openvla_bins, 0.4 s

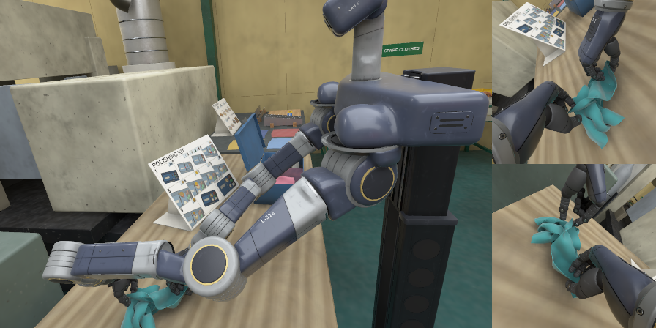R -173 349 778, 5 93 35, -97 -3 23, 15, tips 15 31 124, 21 63 126, 4 59 125, -12 60 122, -28 61 109. L -296 339 714, 8 93 36, -13 36 -92, 2, tips 15 -35 124, 16 -61 125, 6 -44 74, -10 -40 66, -22 -39 59. Base. Camera 603, -8 -93 -35

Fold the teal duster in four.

128 128 128 128 128 128 1 128 133 128 128 124 128 128 123 128 128 123 128 128 122 128 128 128 128 128 128 128 0 128 124 128 129 132 128 128 128 128 128 128 128 128 128 128 128 128 128
